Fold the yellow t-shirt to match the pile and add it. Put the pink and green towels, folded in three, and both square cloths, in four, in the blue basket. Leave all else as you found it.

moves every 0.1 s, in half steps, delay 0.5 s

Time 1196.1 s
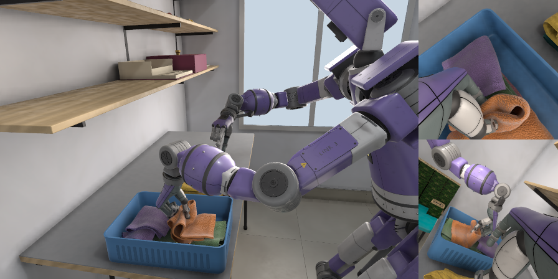C518 R508584494482591463460459418027t515518624i515577626m507543575r490540566e594549553 L475616431545589496587455478000t515465624i517445624m506455563r489457556e535567382

L499498502503500510500t500505501i499495501m500500502
L497498501503500510500t500508500i499492500m500500502r500500501
L498496499503500510500t500501500i500499500m500500502
L498498499503500510500t500506500i500495500m500500502
L497498501503500510500t500508500i500493500
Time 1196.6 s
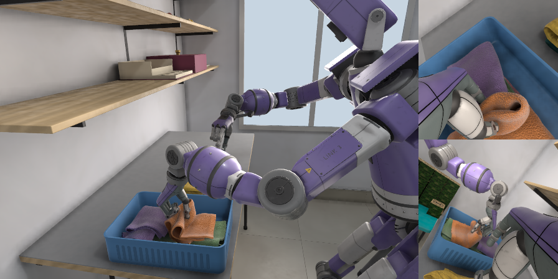C518 R508584494482591463460459418027t515518624i515577626m507543575r490540566e594549553 L474615431535593498591465477008t515470624i515436625m506457570r490460564e537570378

Li500493500
L500498500499500504500
L498492499499500504500
L496484501500500506500
L494476500500500506500
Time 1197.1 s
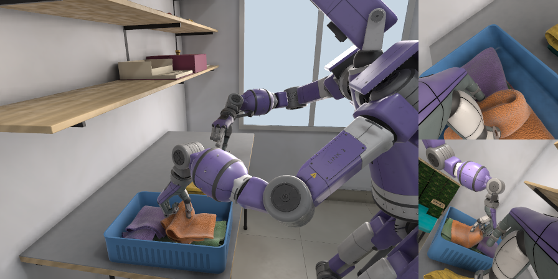C518 R508584494482591463460459418027t515518624i515577626m507543575r490540566e594549553 L474615431527596500594474476021t515478624i515428626m506457573r490460566e539572375

L492472499500500506500
L491470501499500508500e493488491
L493468502499500508500
L496468501500502506500
L499468497500502506500
